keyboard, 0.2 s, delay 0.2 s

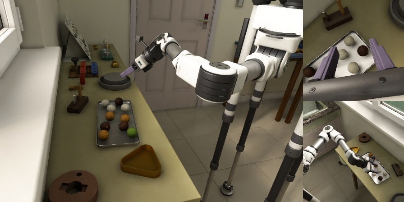R -86 366 926, -71 66 23, 31 1 95, 56. Camera 1352, 3 48 88, 100 -6 0

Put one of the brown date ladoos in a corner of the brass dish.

> a8 f19 w7 e1
